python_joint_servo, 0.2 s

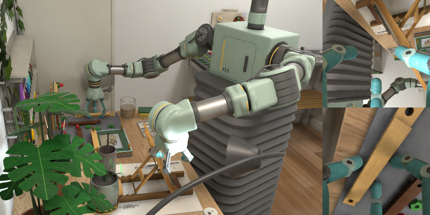R joints 20 51 -4 73 89 -118 -37, 423 -572 22, 0 0 -100, 41 91 1, 46, tips 0 -31 146, 27 15 146, -27 15 146. L joints 98 29 -119 63 -66 106 -26, 506 156 235, -49 -45 -75, 87 -35 -36, 61, tips 0 39 147, 33 -19 146, -33 -19 146. Torso joints 403. Base. Camera 1058 807 763, -55 -72 -42, -81 58 6
right.servo_j([0.354, 0.886, -0.067, 1.273, 1.553, -2.062, -0.647])
right.gripper.move(0.046)
right.move_thumb(0.000, -0.031, 0.146)
right.move_index(0.027, 0.015, 0.146)
right.move_middle(-0.027, 0.015, 0.146)
left.servo_j([1.719, 0.505, -2.076, 1.106, -1.144, 1.847, -0.456])
left.gripper.move(0.061)
left.move_thumb(0.000, 0.039, 0.147)
left.move_index(0.033, -0.019, 0.146)
left.move_middle(-0.033, -0.019, 0.146)
torso.move(0.403)
base.move(0.000, 0.000, 0.000)

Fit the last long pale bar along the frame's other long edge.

right.servo_j([0.355, 0.887, -0.068, 1.275, 1.559, -2.064, -0.644])
right.gripper.move(0.037)
right.move_thumb(0.000, -0.027, 0.146)
right.move_index(0.023, 0.014, 0.146)
right.move_middle(-0.023, 0.013, 0.146)
left.servo_j([1.719, 0.504, -2.076, 1.105, -1.144, 1.848, -0.457])
left.move_middle(-0.034, -0.020, 0.146)
